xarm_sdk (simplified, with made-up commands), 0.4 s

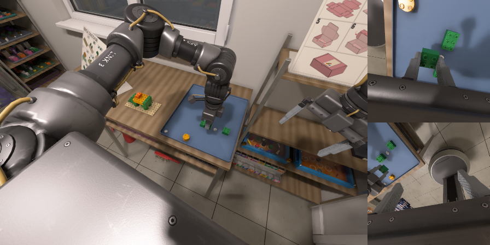R 467 -132 285, -5 21 -98, -32 -93 -19, 110. L 518 145 96, 0 0 -100, 100 9 0, 30. Camera 114 37 624, 53 31 -79, 51 -86 0
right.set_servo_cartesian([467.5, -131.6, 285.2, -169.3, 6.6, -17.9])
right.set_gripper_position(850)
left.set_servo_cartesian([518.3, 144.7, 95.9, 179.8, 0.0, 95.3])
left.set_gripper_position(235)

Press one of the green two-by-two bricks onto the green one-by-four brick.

right.set_servo_cartesian([467.9, -130.9, 286.1, -169.3, 6.5, -17.9])
left.set_servo_cartesian([519.6, 248.0, 121.7, 180.0, -0.2, 95.2])
left.set_gripper_position(3)
